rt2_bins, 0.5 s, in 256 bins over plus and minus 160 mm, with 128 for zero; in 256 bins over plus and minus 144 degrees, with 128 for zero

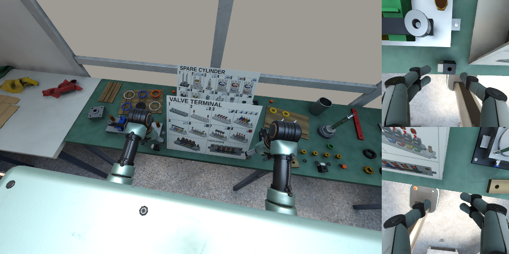R 399 -242 123, 0 0 -100, 24 -97 0, 56, tips 0 -37 145, 12 36 146, -12 36 147. L 407 257 66, 0 0 -100, 0 -100 0, 56, tips 0 37 145, 12 -36 147, -12 -36 147. Base. Camera 119 12 788, 50 8 -86, 17 -99 0

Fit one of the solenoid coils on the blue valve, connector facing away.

0 128 128 128 128 128 128 142 128 128 128 128 128 128 128 128 128 129 127 99 128 128 127 188 128 118 128 128 137 128 128 138 128 128 128 128
